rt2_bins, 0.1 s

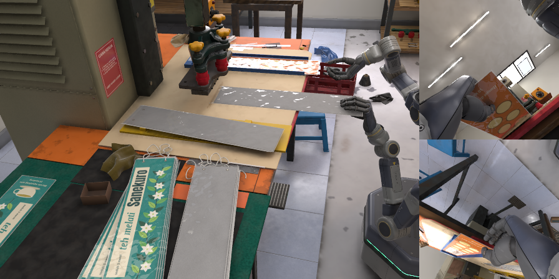R 473 -276 775, 100 0 8, 8 10 -99, 14, tips 15 33 124, 21 61 126, 4 61 125, -12 62 121, -28 63 109. L 406 -6 761, 97 -5 23, 24 14 -96, 0, tips 15 -41 124, 20 -53 125, 4 -52 124, -12 -50 122, -28 -49 109. Base. Camera 422 1336 1580, 29 -75 -59, -95 -30 -9

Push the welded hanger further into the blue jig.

0 124 131 119 148 127 130 232 128 131 129 128 123 128 128 125 129 128 125 128 129 123 128 128 128 128 129 129 128 254 128 131 129 128 125 129 128 128 128 128 128 128 128 127 129 128 128 128
